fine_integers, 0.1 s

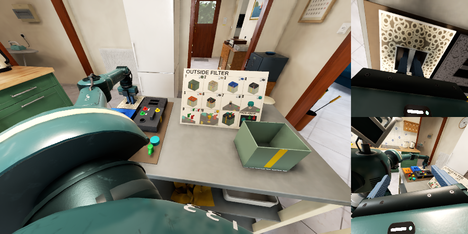R 332 -126 423, -36 93 -7, 86 36 36, 110. L 319 761 28, 1 0 -100, 65 -76 0, 12. Base. Head 48 39. Camera 87 64 455, 52 58 -63, 74 -67 0
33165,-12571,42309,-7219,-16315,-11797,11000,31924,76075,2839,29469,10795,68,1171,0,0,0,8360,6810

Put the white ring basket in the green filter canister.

33167,-12573,42310,-7219,-16314,-11797,11000,31967,76037,3391,29467,10787,86,0,-1,-2,0,8358,6810
